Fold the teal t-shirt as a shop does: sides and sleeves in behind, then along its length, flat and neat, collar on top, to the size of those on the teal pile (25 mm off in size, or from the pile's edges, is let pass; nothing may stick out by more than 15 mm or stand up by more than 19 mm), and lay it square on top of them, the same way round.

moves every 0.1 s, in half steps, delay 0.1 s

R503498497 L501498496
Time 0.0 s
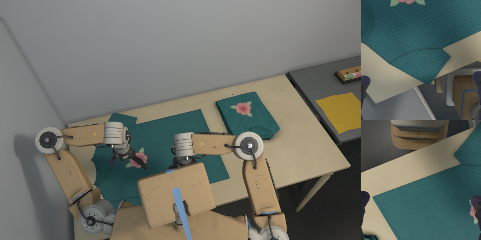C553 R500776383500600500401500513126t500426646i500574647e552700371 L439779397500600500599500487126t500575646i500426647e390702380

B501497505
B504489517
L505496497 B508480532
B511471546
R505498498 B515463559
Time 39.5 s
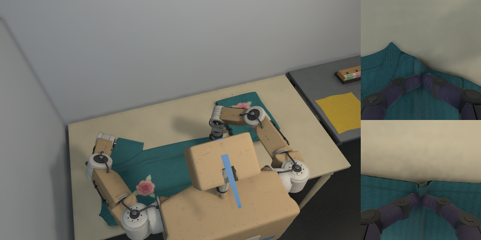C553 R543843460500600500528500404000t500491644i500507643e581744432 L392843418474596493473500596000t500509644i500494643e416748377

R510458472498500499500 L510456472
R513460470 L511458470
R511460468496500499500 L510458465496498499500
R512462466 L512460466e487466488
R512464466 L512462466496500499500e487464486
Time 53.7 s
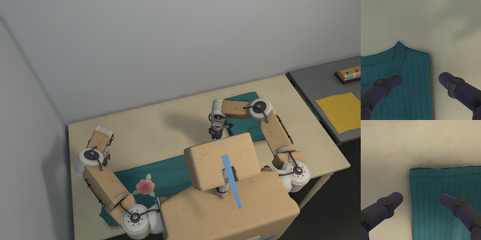C553 R540828459500600501520501402045t500469646i500531647e582732433 L396827419479598495480501598046t500531646i500469647e412734375

hold
R503498497498500499500 L502496499
hold
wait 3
R502496499 L503494497
Re496506499 Le505508504
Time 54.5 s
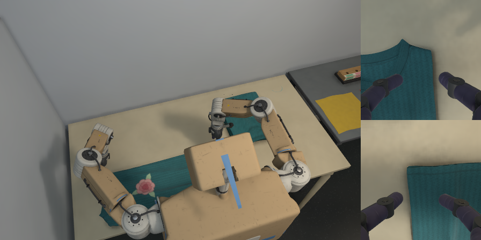C553 R540827458500600500519500402045t500469646i500531647e582732433 L396826419480598494481502598046t500531646i500469647e412733375

Re498508499 Le503510503
R503496497
Re500510500 Le503512503
Re500516500 Le502516501
Re500520500 Le502522501
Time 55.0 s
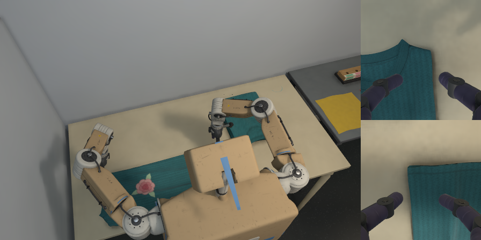C553 R541827458500600500519500402045t500469646i500531647e584734433 L396826419480598494481502598046t500531646i500469647e411736374

Re499516498 Le503520503
Re499518498 Le503520503
Re499518498 Le503520503
Re497516497 Le505520504
Re497518497 Le505520504
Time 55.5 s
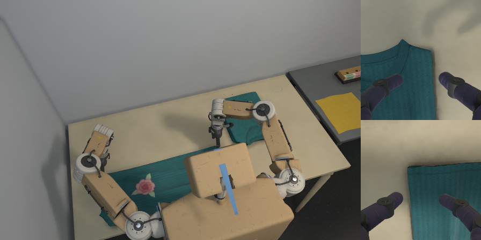C553 R540826458500600500519500402045t500469646i500531647e585738433 L396826419480598494481502598046t500531646i500469647e410740372

Re497520497 Le507522504
Re497520497 Le507520504
Re495520496 Le509516505
Re495516496 Le511512505
R503500497e495516496 L503498497e511510505
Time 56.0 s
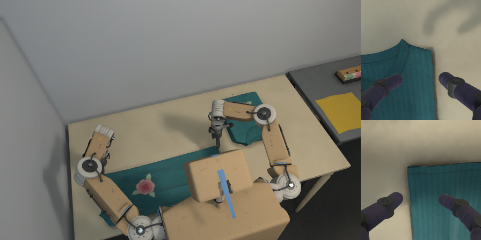C553 R540826458500600500519500402045t500469646i500531647e586742432 L396826419480598494481502598046t500531646i500469647e410744371

Re494514498 Le510508507
Re492510498 Le510506507
R502500499 L502498499
hold
hold
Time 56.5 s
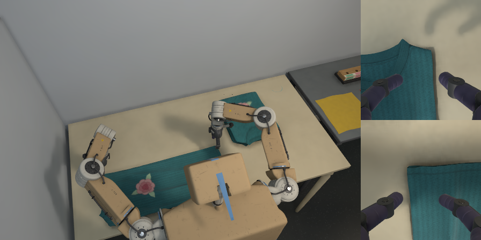C553 R540827458500600500519500402045t500469646i500531647e586744431 L396826419480598494481502598046t500531646i500469647e411745371

hold
hold
R499498489500506500500 L515498498500506500500
R497498482500510500500 L529498502500510500500e513488506
R494500477500514500500e495496496 L538498505500514500500e518482509
R493500475500516500500e495492496 L543500504500516500500e518484509
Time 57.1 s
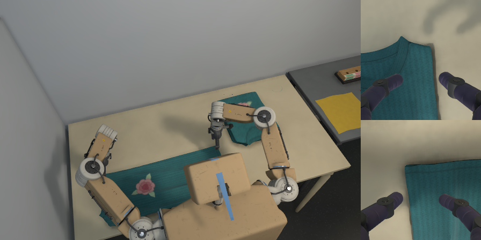C553 R539827456500600500514500401045t500469646i500531647e586743431 L399827419479598495486502599046t500531646i500469647e413743371

R490500470500518500500e493492496 L547500503501518498500
R488500468500520500500e495490495 L551500504501520498500
R488500463500522500500e491490493 L556500508501522498500
R486502461500524500500e493490494 L562500509499524498500
R486502461499526502500e490496497 L564500508499524498500
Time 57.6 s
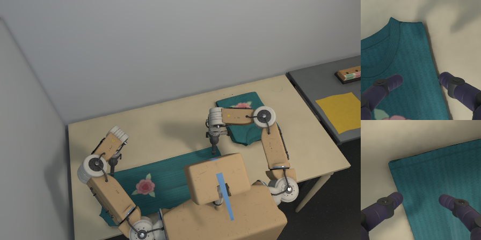C553 R536827448501600500496500400045t500469646i500531647e584740429 L413827422480598499505502600046t500531646i500469647e416740373

R485502458499526502500 L569500507501526498500
R484502456500528500500e486502498 L571502508501528498500
R483500451498530499500e481494493 L576502511499530498500
R483500451498530499500e481496495 L576500511499530498500
R481502451500532500500e480506498 L578500510499532498500
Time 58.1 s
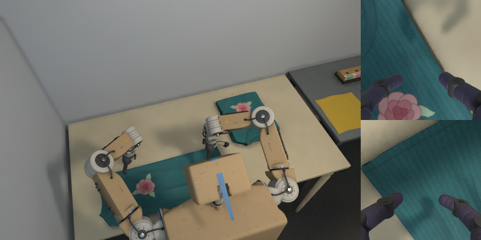C553 R531828436500600500469500405045t500469646i500531647e581739428 L432828425481598503530503595046t500531646i500469647e423739379

R481502451499532502500e482508499 L578502510501532498500
R481502449499532502500 L580504510501532498500
R481502449500532500500 L580502510499532498500
R479502448500532500500e471502492 L582502511499532498500
R479502448498532499500e470494487 L582500513501532498500
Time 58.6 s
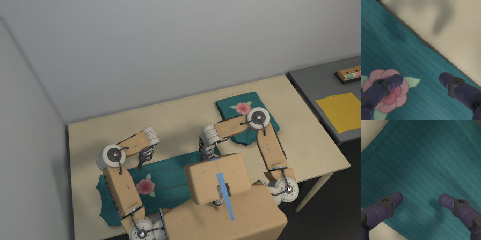C553 R525830423500600501442501418045t500469646i500531647e575740427 L453830429484598507558503582046t500531646i500469647e435739385

R479500450498532501500e472496488 L578500512501532498500
R480502453499532502500 L576502509499532498500
R482502453500530500500 L574502511499530496500
R482502455500528500500 L570502512501528496500
R482500455500528500500 L568500509501528498500
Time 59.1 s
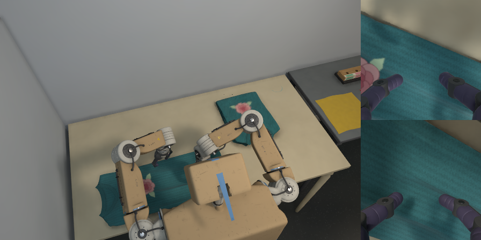C553 R520831410500600500421500439045t500469646i500531647e566740424 L474831432489599511579502561046t500531646i500469647e448740390

R485500458500526500500 L564500508501526498500
R486502461499524502500 L562500507501524498500
R485500465499522502500 L556500508501522498500
R488500468500522500500e479496486 L550500508501522498500
R488500470500520500500e480490482 L546500507501520498500
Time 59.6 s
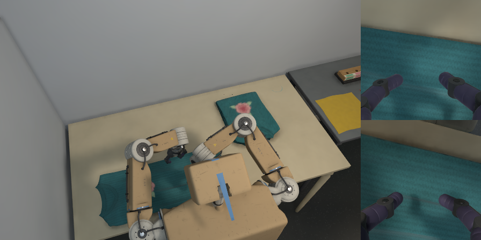C553 R515831400500600500409500459045t500469646i500531647e560741420 L490831435493599512591501541046t500531646i500469647e460741392

R489500472500516500500e484492485 L541500503501516498500
R492500477500514500500e488498490 L536500504501514498500
R493498481499512502500e491504495 L530498502500512500500
R495498488e496502499 L516498501502508501500
R499498496500502500500 L504498499
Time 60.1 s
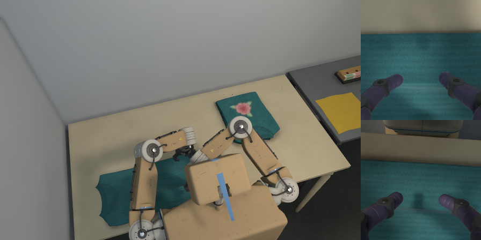C553 R513832394500600500404500472045t500469646i500531647e556740417 L500832437496599513596501528046t500531646i500469647e467742392

R501498498 L501498498
hold
hold
hold
L498498499
hold
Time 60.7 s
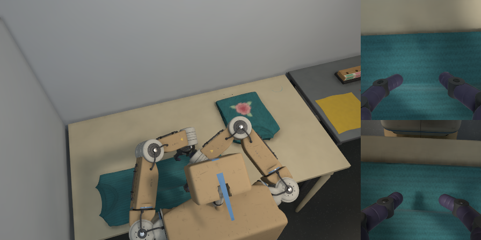C553 R513832394500600500404500472045t500469646i500531647e556740417 L500832437496599514596500528046t500531646i500469647e466742392

hold
hold
R499498498 Le496514505
Le489526509
Le488532511
Le493532510
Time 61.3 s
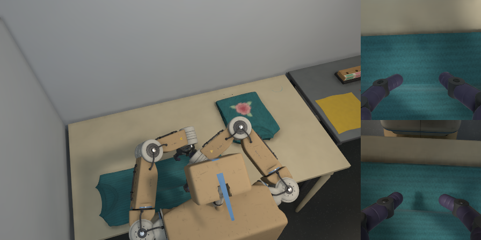C553 R513832394500600500404500472045t500469646i500531647e556740417 L500832437496599514596500528046t500531646i500469647e464746394

hold
hold
hold
B501503500
B502514500
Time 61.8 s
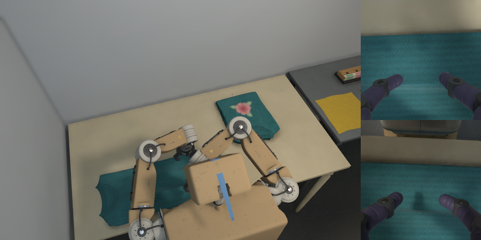C553 R513832394500600500404500472045t500469646i500531647e555740417 L500832437496599514596500528046t500531646i500469647e463749394

R498498499 B503529501
B505542501
L491498495 B507550501
B507551501
B506545501
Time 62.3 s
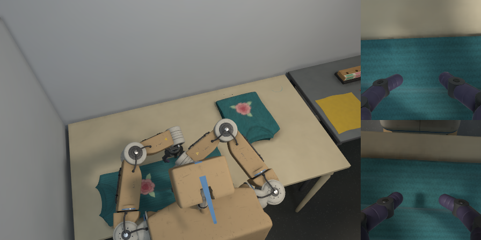C553 R492832391500600500404500472045t500469646i500531647e533740413 L479832434496599514596500528046t500531646i500469647e441749391

B504532501
B502517500
hold
hold
hold
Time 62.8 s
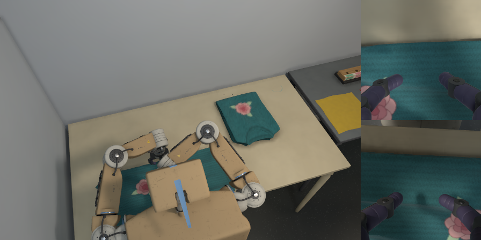C553 R481832389500600500404500472045t500469646i500531647e525740412 L469832432496599514596500528046t500531646i500469647e433749389

hold
hold
hold
hold
R501500498 L501500498
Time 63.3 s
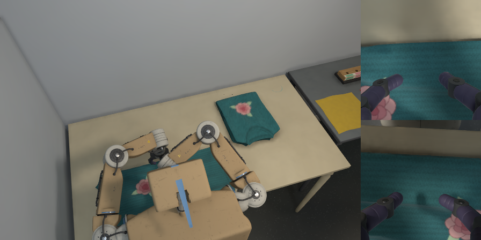C553 R481832389500600500404500472045t500469646i500531647e524740412 L468832432496599514596500528046t500531646i500469647e432749389

R501504498 L501504498
R502508499 L501508498e504498499
R502512499 L501512498e504498499
R502518499 L503516497e504506501
R501524498 L503522497
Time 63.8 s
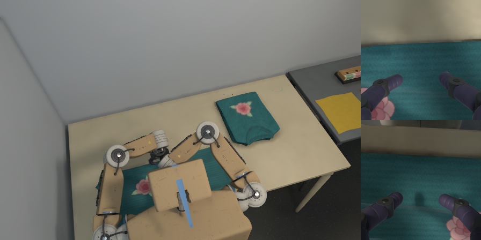C553 R481834389500600500404500472045t500469646i500531647e524742413 L468835432496599514596500528046t500531646i500469647e433749389

R501526498 L501524498
R502526499 L501526498
R502528499 L502528499
R502528499 L502526499
R502526499 L501524498
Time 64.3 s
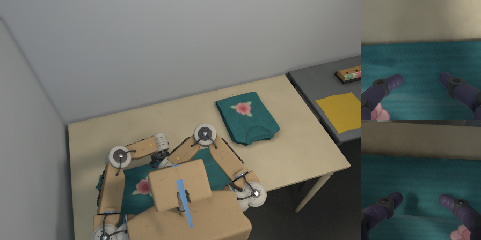C553 R482843389500600500404500472045t500469646i500531647e522748414 L469843432496599513596500528046t500531646i500469647e434754390

R502522499e498526508 L501522498
R502518499e501530511 L502518499
R501514498e503526511 L503516497
R501510498 L501510496
R501506498 L501504498
